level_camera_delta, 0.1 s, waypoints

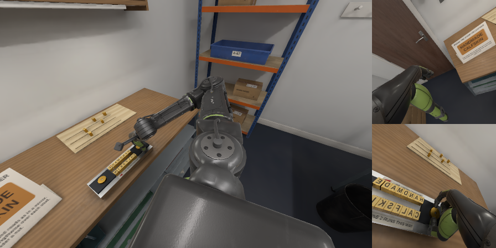R -234 511 383, -1 100 0, -73 -1 68, 13, tips 14 28 107, 21 65 108, 6 45 62, -10 43 56, -22 42 51. L -429 195 -301, 0 100 0, 94 0 -34, 96, tips 15 12 123, 21 -106 124, 4 -106 125, -13 -107 122, -28 -104 102. Base. Head -70 42. Camera 538, 0 67 74, 100 0 0

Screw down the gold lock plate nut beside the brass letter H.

R499500499500501500503t500496501i500503500m500499501r500500500l501499501 L499500499 B500500500 E501500
